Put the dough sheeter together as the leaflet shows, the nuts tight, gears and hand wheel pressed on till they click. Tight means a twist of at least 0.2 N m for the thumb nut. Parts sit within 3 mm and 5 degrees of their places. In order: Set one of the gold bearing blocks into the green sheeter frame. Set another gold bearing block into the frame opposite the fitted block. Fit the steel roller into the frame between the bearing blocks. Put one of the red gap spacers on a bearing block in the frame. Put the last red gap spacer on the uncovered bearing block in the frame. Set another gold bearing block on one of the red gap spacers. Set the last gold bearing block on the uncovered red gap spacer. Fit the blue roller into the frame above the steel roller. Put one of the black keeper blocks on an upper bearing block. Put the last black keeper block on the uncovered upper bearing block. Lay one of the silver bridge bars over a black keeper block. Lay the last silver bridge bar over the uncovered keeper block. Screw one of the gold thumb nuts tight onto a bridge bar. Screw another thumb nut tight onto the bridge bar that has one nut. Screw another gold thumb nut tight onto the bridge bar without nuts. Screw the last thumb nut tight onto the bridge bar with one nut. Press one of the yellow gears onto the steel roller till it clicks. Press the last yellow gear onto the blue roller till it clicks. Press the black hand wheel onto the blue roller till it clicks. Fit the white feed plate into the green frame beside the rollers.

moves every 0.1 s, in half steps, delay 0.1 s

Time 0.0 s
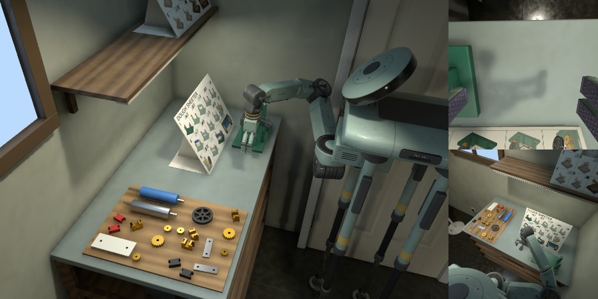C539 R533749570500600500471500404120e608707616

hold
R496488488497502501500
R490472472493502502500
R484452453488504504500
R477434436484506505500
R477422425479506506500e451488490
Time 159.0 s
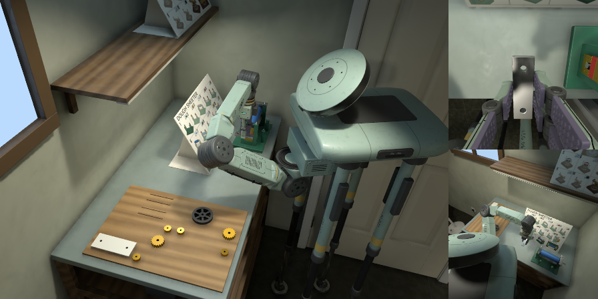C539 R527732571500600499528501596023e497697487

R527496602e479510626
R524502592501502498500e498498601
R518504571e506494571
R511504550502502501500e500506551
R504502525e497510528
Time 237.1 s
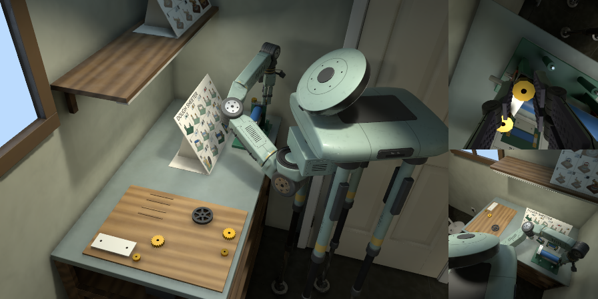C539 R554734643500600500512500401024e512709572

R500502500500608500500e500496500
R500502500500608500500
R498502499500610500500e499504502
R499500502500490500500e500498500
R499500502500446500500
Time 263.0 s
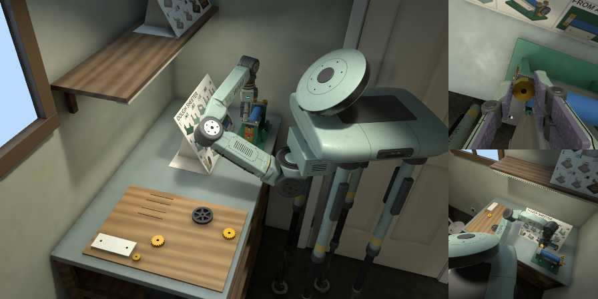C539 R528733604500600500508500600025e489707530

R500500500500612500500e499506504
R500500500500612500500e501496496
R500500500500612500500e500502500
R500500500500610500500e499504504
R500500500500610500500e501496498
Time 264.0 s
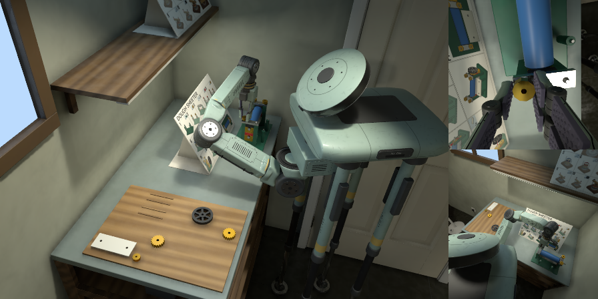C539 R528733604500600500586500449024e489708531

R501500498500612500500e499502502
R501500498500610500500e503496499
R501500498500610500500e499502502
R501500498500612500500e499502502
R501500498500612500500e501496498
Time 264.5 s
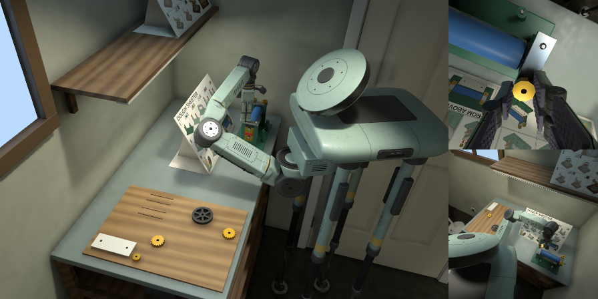C539 R528733604500600500501500400024e489708531

R499500497500610500500e499504502
R498500499500612500500e499502502
R498500499500614500500e501496496
R498500499500614500500e499502502
R498500499500612500500e499502502
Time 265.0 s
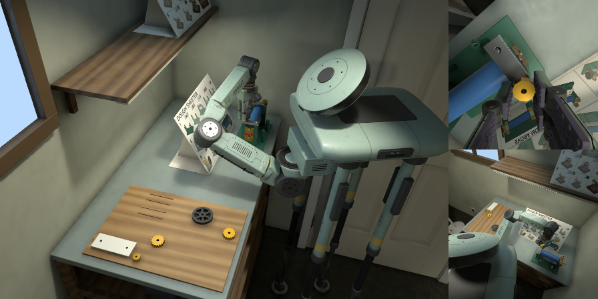C539 R528733604500600500415500447024e489708531

R498500499500612500500e497514509
R498500499500604500500
R498500499500566500500
R498500499500524500500
hold
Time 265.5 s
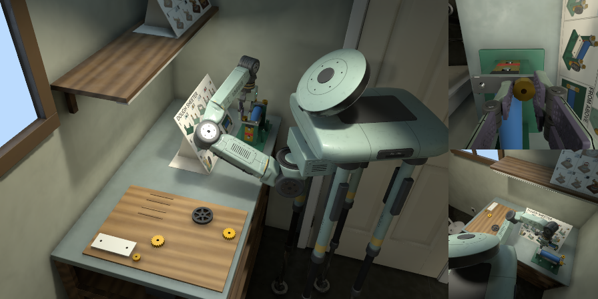C539 R528734604500600500406500533024e488713534

hold
R500500500500454500510
R500500500500408500508
R500500500500390500500
R500500500502388501500
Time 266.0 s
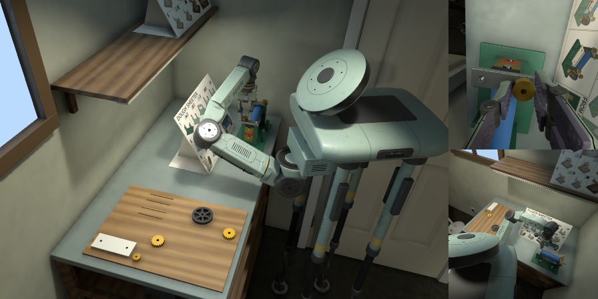C539 R528734604500600500400500504030e489709532

R499500502502388501500
R499500502500388500500e513468481
R500500500500388500500e503494497
R500500500500388500500e501498498
R500500500500390500500e501496496
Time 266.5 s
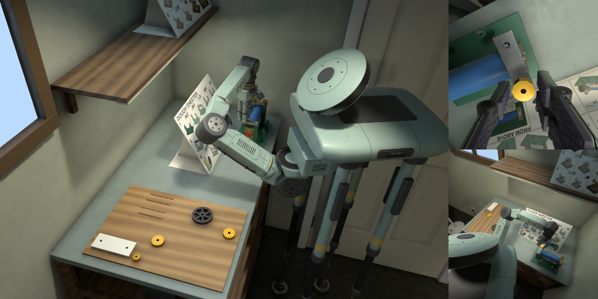C539 R528734604500600500445500416032e492700526

R500498500500390500500e498500499
R500500500500388500500e497506501
R500500500500388500500e498504499
R500500500502390501500e499500497
R500500500502390501500e498504499
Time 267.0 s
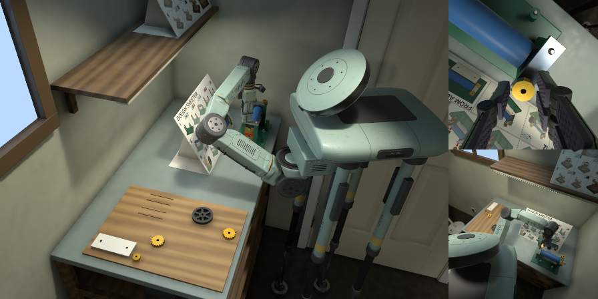C539 R528734604500600500543500410032e492700526

R498500499500390500500e501496496
R498500499500388500500e503494497
R500500500500388500500e500500500
R500500500500388500500e497506501
R500500500500388500500e500500500
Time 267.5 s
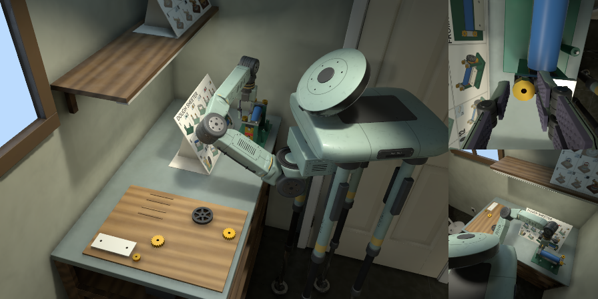C539 R528734604500600500599500489032e492700525

R502500501500388500500e499500497
R503500499500388500500e497504501
R500500500500388500500e497506503
R500500500500390500500e503496497
R500500500500390500500e503494497
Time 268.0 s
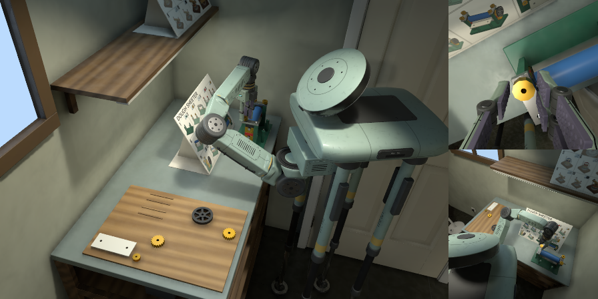C539 R528734604500600500560500580032e492700526

R500500500500390500500e500500500
R500500500500388500500e500500500
R500500500500388500500e501498498
R500500500500404500487e507486492
R500500500500480500500
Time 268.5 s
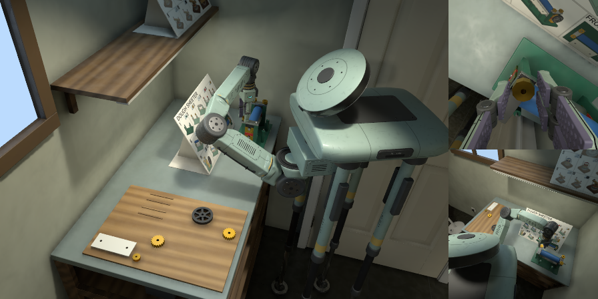C539 R528734604500600500463500593032e492699525

R500500500500560500500e485532520
R500500500500604500500
R500500500500612500500
R500500500500614500500e489530520
R500500500500612500494e494520513
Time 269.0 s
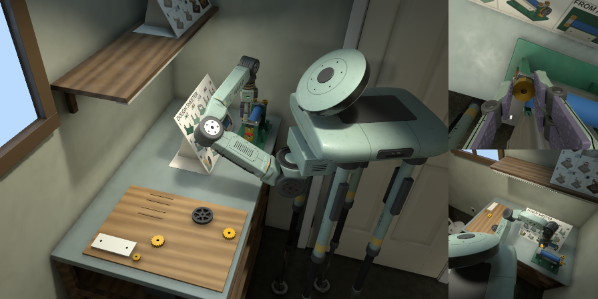C539 R528734604500600500506500600024e489706529

R500500500500612500500e496510505
R500500500500612500500e501498498
R500500500500612500500e500500500
R500500500500612500500e499502502
R500500500500612500500e501496498
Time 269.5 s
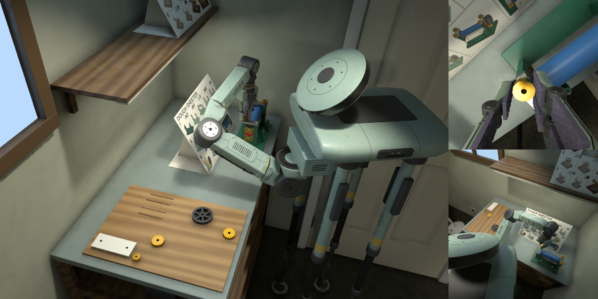C539 R528734604500600500588500547024e489709531

R500500500500612500500e502492494
R500500500500612500500e499502502
R500500500500612500500e501502503
R500500500500610500500e503496499
R501500498500612500500e499502502
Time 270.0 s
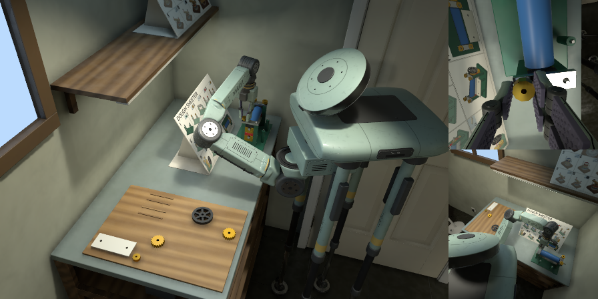C539 R528734604500600500586500449024e489709531

R501500498499610502500e499500502
R501500498499610502500e503496499
R500500500500612500500e499502502
R500500500498610499500e499502502
R500500500500610500500e501496498
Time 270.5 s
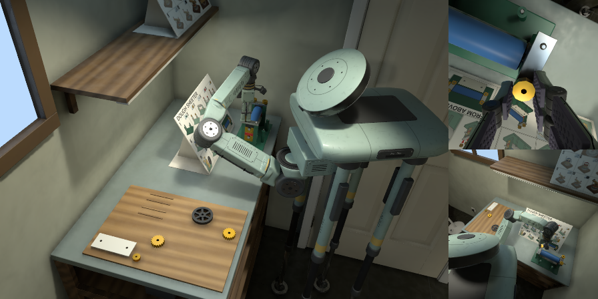C539 R528734604500600500501500400024e489709531

R498500499500610500500e499502502
R498500499500612500500e500502500
R498500499500610500500e501496496
R498500499500610500500e499502502
R498500499500612500500e499502502
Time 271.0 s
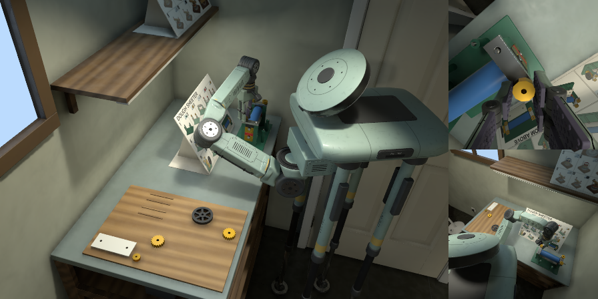C539 R528734604500600500415500447024e489708531

R498500499500610500500e497514509
R498500499500604500500
R498500499500566500500
R500500500500526500500
hold
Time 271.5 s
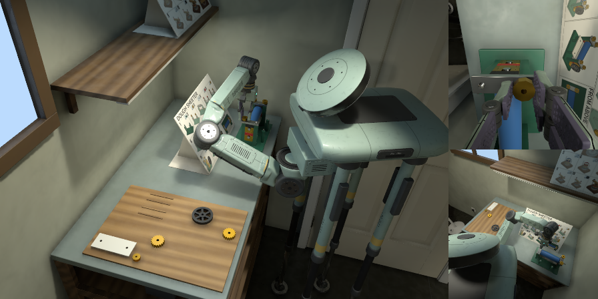C539 R528734604500600500405500532024e487713534

hold
R500500500500454500510
R500500500500408500508
R500500500500390500500
R500500500500388500500e519444462
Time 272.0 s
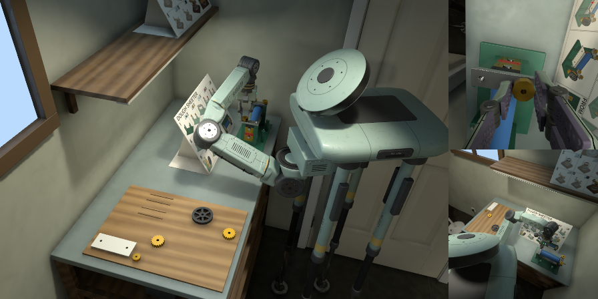C539 R528734604500600500400500503030e488709532

R499500502500388500500
R500500500502390501500e512474483
R498500499502392501500e498502499
R498500499500390500500e500500500
R499500502500390500500e503494497
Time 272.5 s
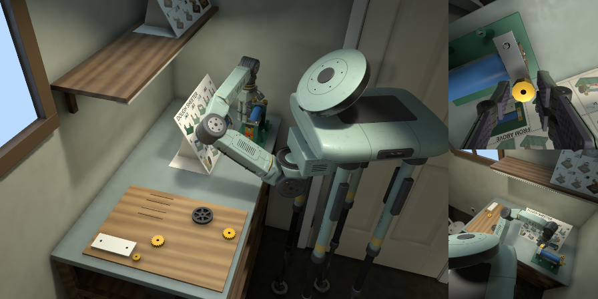C539 R528734604500600500446500416032e492700526

R500500500500388500500e500500500
R500498500500390500500e497506503
R500500500500390500500e499502502
R500500500500388500500e501500498
R500500500500388500500e497504501
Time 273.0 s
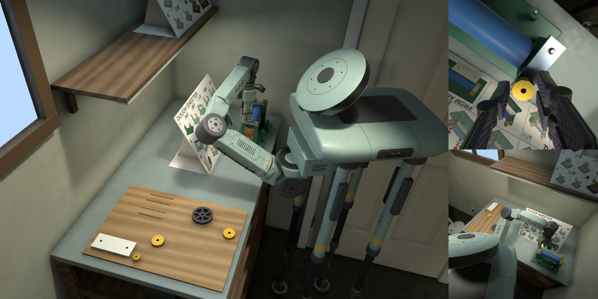C539 R528734604500600500543500410032e492700526

R500500500500390500500e501496496
R500500500502388501500e502494494
R501500498502388501500e499500497
R500500500500390500500e497506503
R500500500500388500500e499502502
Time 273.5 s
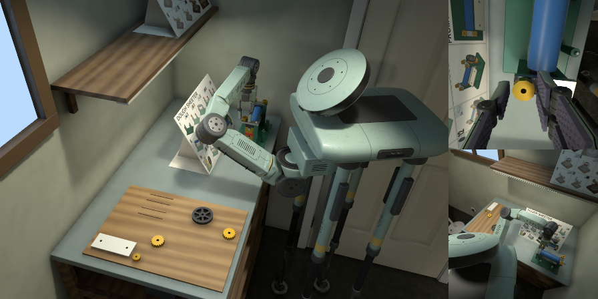C539 R528734604500600500599500490032e492700525

R500500500500388500500e500500500
R500500500500390500500e499502502
R500500500500390500500e503496499
R500500500500390500500e503494497
R501500498500390500500e500500500
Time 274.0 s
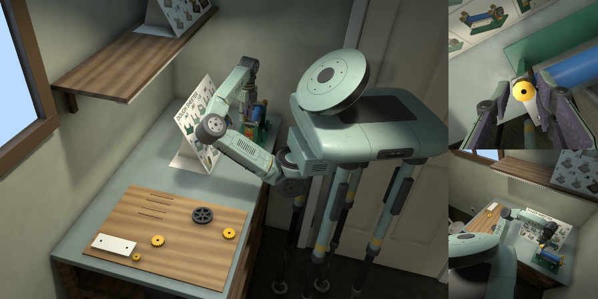C539 R528734604500600500553500585032e492699525

R500500500500388500500e497506503
R500500500500388500500e503496497
R502500501500388500500e503494497
R502500501500404500483e504490493
R500500500500480500500
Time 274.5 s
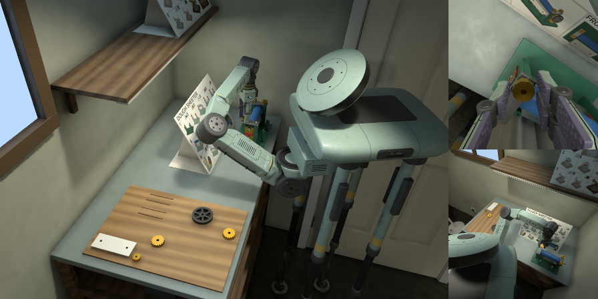C539 R528734604500600500464500593032e493699525

R498500499500562500500
R500500500500604500500e475554530
R500500500500610500500
R500500500500610500500e489530520
R500500500500612500500e497508503
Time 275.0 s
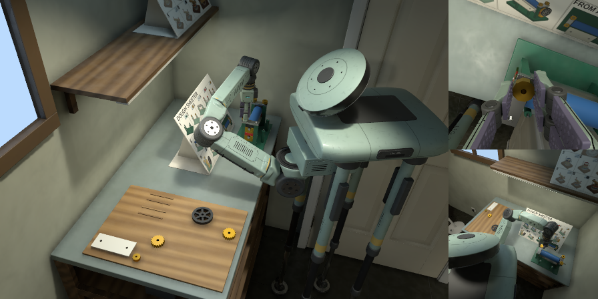C539 R528734604500600500506500600024e489707530

R500500500500614500500e499506504
R500500500500610500500e499502502
R500500500498612499500e501496498
R501500498498612499500e499502502
R501500498500612500500e500502500
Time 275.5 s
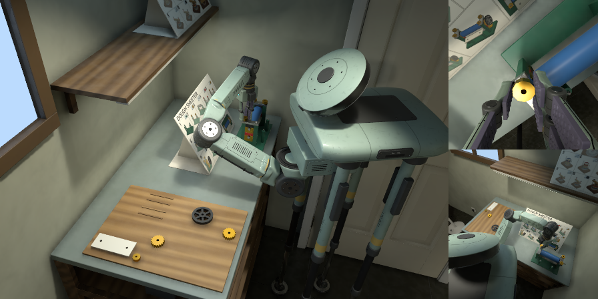C539 R528734604500600500588500547024e489708531

R501500498500610500500e501496496
R501500498500612500500e499502502
R501500498500610500500e499502502
R501500498499612502500e503496499
R501500498499612502500e499502502
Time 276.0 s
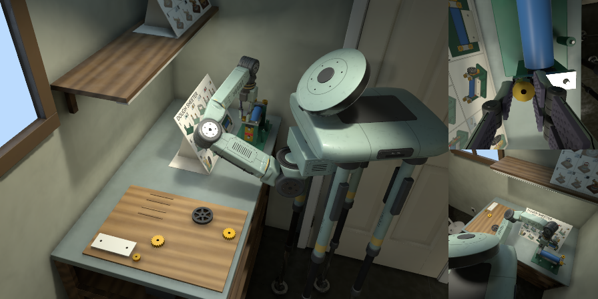C539 R528734604500600501581500441024e489708531

R499500497499612502500e499500502
R498500499500612500500e501494496
R498500499500610500500e500502500
R498500499499612502500e499502502
R498500499499608502500e503494499
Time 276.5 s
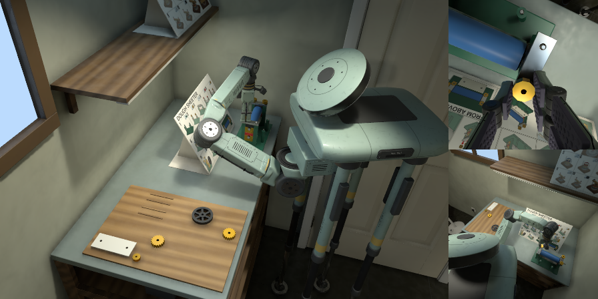C539 R528734604500600500500500400024e489709531

R498500499500608500500e500500500
R498500499500612500500e500500500
R498500499499614502500e501496498
R496502501499614502500e499502502
R497504503501608496500e497506497
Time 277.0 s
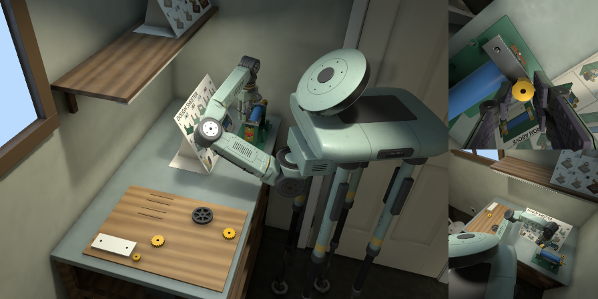C539 R529734603499600499416498446025e489708531

R501500498499458502500e502496501
R499500497
R499500497499440502500
hold
hold
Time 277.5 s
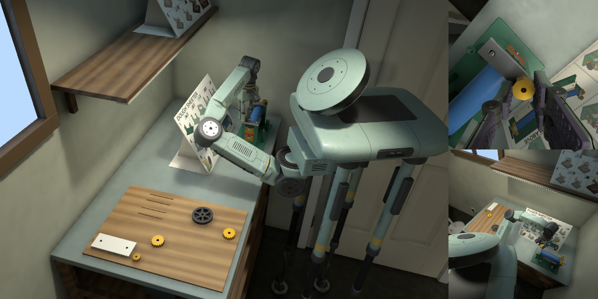C539 R528734604499600500414499449024e489708531

R501500496498530499500e498504499
R501502496499558497500e499500496
R499502496499548497500
hold
hold
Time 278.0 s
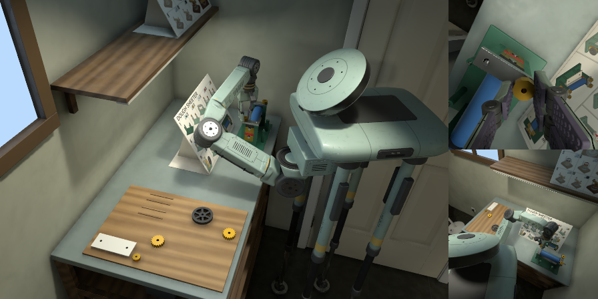C539 R529734604500600500404500473024e489708531

hold
R500500500500500500500
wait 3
R498500499500500500510
R500500500500500500509
hold
R500500500
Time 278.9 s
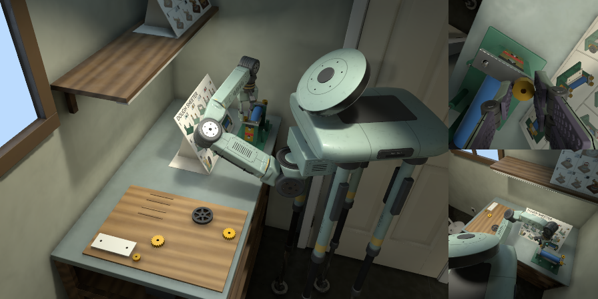C539 R528734604500600500403500475029e489708531

R499492497
R498474493500502500500
R494460485498498499500
R485460470498492499500
R474468458500482500500
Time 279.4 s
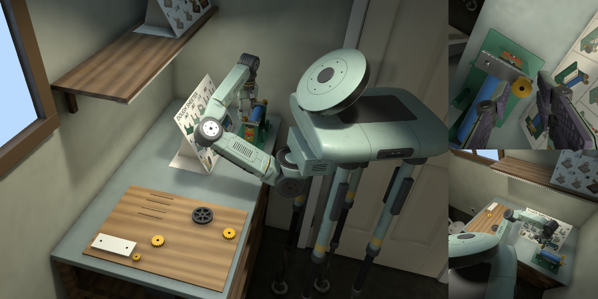C539 R528729602500600500403500474033e489706530

R470482450499472502500
R471490448499466502500
R473496449500462500500
R471500448500462500503
R468504445500460500500
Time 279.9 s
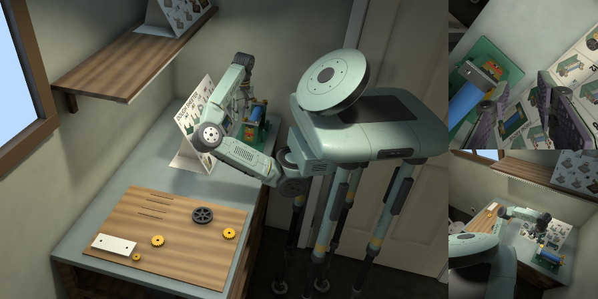C539 R521724589500600500413500451033e489704516

R468504445498462499500
R468506443498462499500
R468506443500462500500
R467508441500462500500e514502425
R466508442498462499500
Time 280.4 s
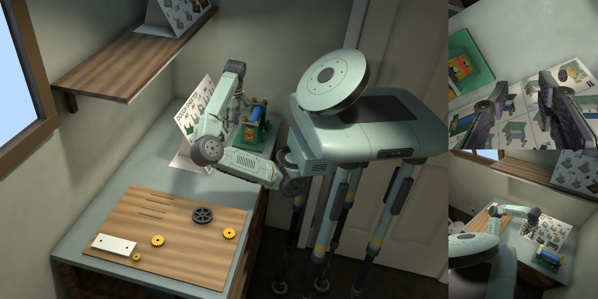C539 R512726574500600500436500423036e490705497

R466510442498462499500
R465510440500462500500
R465510440499462502500
R467508441497462501500e532498430
R467510441498462499500e550480426
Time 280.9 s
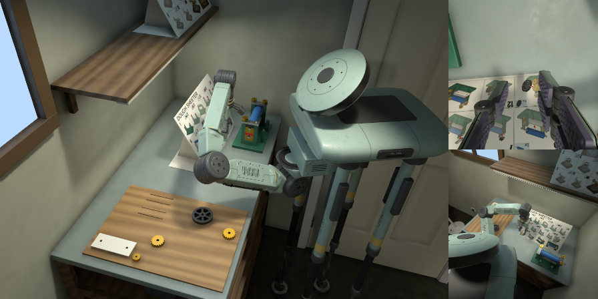C539 R504728558500600500467500406036e495707478

R467510441500462500500e551486428
R467510441500462500500e541500440
R465512440500462500500
R465512442499462502500
R466510442499462502500
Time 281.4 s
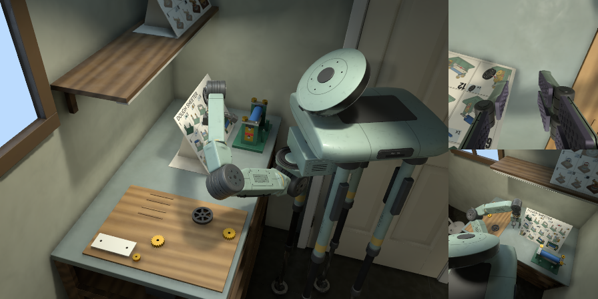C539 R495731542500600500502500400036e506707460

R466510442500462500500
R467512441500462500500
R467512441498462499500
R467512441498462499500
R468512443499462502500
